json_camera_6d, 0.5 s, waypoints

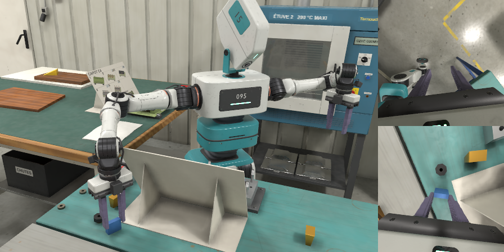R -242 305 1056, -1 93 37, 76 -23 61, 47. L 654 11 1457, -1 93 37, 56 31 -76, 64. Base. Camera 1622, 1 -93 -37
{"right": {"position": [-0.242, 0.305, 1.056], "rotation": [-0.654, -0.286, 0.701, 0.756, -0.229, 0.613], "gripper": 0.047}, "left": {"position": [0.654, 0.011, 1.457], "rotation": [0.826, -0.197, 0.529, 0.564, 0.314, -0.764], "gripper": 0.064}, "base": [0.000, 0.000, 0.000]}

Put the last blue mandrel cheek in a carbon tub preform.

{"right": {"position": [-0.235, 0.125, 0.988], "rotation": [-0.831, -0.211, 0.515, 0.557, -0.291, 0.778], "gripper": 0.036}, "left": {"position": [0.654, 0.011, 1.458], "rotation": [0.826, -0.197, 0.529, 0.564, 0.314, -0.764], "gripper": 0.064}, "base": [0.000, 0.000, 0.000]}
